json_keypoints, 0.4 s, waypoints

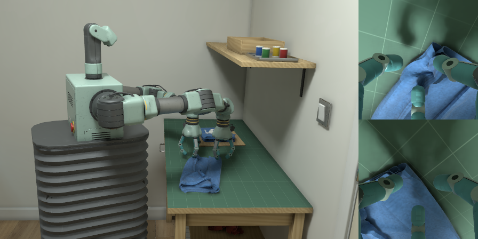R 615 -1 39, 0 0 -100, -4 -100 0, 41, tips 0 -29 147, 25 14 146, -25 14 146. L 494 76 38, 0 0 -100, 89 46 0, 41, tips 0 28 147, 25 -14 147, -25 -14 146. Base. Camera -218 -1377 672, 39 88 -28, 92 -40 3
{"right": {"points": [614.6, -0.7, 159.3, 616.0, 29.5, 39.2, 613.3, -31.6, 39.4], "thumb": [0.0, -28.6, 146.7], "index": [24.8, 14.5, 146.4], "middle": [-24.5, 14.3, 146.4]}, "left": {"points": [494.4, 76.6, 158.4, 521.1, 90.4, 38.3, 467.0, 62.2, 38.5], "thumb": [0.0, 28.4, 146.5], "index": [24.9, -14.2, 146.6], "middle": [-24.8, -14.2, 146.5]}, "base": [0.0, 0.0, 0.000]}

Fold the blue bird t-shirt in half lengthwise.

{"right": {"points": [612.9, -1.7, 141.8, 614.4, 28.3, 21.7, 611.7, -32.5, 21.9], "thumb": [0.0, -28.4, 146.1], "index": [24.4, 14.8, 146.5], "middle": [-24.5, 14.9, 146.6]}, "left": {"points": [492.7, 76.3, 140.3, 519.5, 90.0, 20.2, 465.4, 61.7, 20.4], "thumb": [0.0, 28.3, 146.5], "index": [25.1, -14.2, 146.6], "middle": [-24.9, -14.2, 146.4]}, "base": [0.0, 0.0, 0.001]}
